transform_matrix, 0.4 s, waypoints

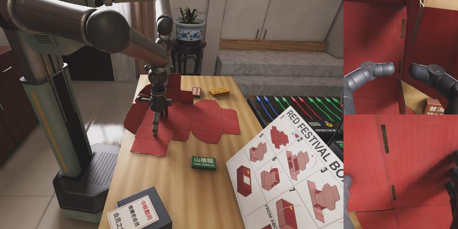R 467 -102 17, 0 2 -100, 1 100 2, 126, tips 0 -76 144, 23 71 147, 0 71 147, -23 71 147. L 448 111 73, 0 -5 -100, 1 100 -5, 16, tips 0 19 128, 23 -96 134, 0 -15 130, -23 -96 135. Base. Camera 619 -817 586, -10 81 -58, 99 15 3
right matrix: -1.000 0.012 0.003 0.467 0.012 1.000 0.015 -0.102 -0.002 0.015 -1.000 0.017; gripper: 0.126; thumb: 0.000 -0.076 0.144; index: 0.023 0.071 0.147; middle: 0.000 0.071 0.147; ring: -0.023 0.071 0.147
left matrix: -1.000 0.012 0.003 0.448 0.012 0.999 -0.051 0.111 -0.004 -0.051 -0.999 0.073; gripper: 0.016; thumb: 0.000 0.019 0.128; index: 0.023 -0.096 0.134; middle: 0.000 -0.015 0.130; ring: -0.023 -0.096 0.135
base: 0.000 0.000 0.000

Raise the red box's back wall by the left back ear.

right matrix: -1.000 0.012 0.001 0.466 0.012 1.000 0.003 -0.104 -0.001 0.003 -1.000 -0.001; gripper: 0.114; thumb: 0.000 -0.072 0.145; index: 0.023 0.071 0.148; middle: 0.000 0.070 0.147; ring: -0.023 0.070 0.147
left matrix: -1.000 0.013 0.000 0.533 0.013 0.996 -0.087 0.116 -0.001 -0.087 -0.996 0.085; gripper: 0.023; thumb: 0.000 0.021 0.129; index: 0.023 -0.103 0.129; middle: 0.000 -0.018 0.131; ring: -0.023 -0.102 0.130
